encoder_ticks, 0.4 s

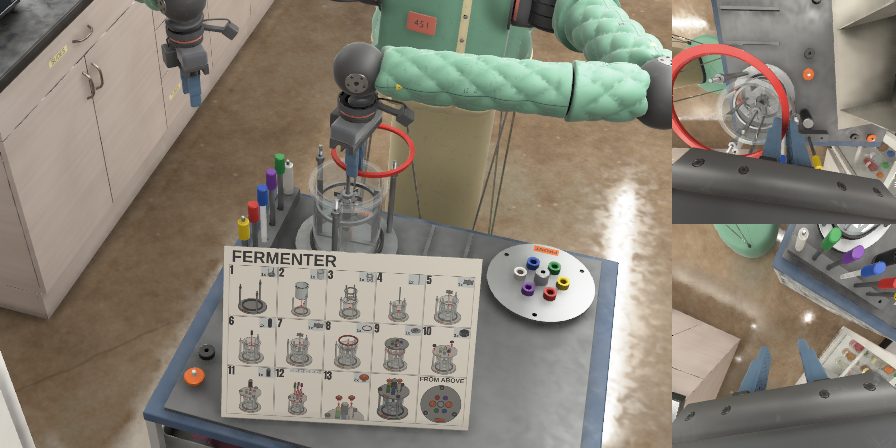R joints 103 79 -85 127 -77 103 -80, 556 -429 290, 0 0 -100, 78 63 0, 39. L joints 104 23 -91 106 104 -90 -21, 671 -74 278, -1 0 -100, 97 -24 -1, 9. Torso joints 713. Base. Camera 1897 184 1304, -71 -17 -68, -25 97 2
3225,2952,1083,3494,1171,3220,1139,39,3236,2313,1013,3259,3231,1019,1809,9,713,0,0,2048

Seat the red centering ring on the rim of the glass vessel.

3225,2951,1083,3495,1171,3220,1142,39,3204,2263,993,3236,3191,1053,1796,0,714,0,0,2048
